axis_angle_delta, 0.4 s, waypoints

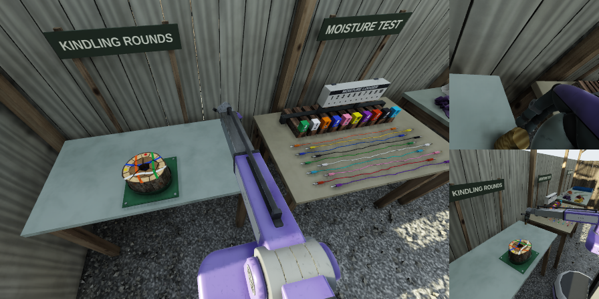R 904 -90 56, 0 0 -100, 64 -77 0, 32, tips 15 23 122, 24 70 123, 6 71 123, -9 32 78, -19 32 71. Base. Head -12 50. Camera 33 155 874, 63 -13 -77, -21 -98 0

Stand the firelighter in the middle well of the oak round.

position: 0.0 0.0 -0.2; gripper: 2.0; thumb: 0.0 0.3 0.0; index: 0.0 -0.8 0.0; middle: 0.0 -0.8 0.0; ring: 0.0 0.0 0.0; little: 0.1 0.0 0.0
